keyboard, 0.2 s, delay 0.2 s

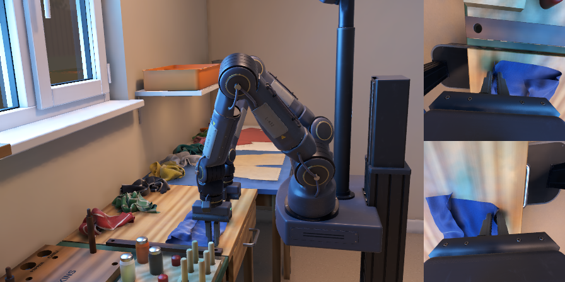R 21 579 1332, 0 100 0, 97 1 -25, 11. L -18 580 1155, 0 100 -1, -97 0 25, 10. Base. Camera 1353, -1 23 97, 100 4 0

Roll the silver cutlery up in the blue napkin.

R> a1 w1 x11 L> x5
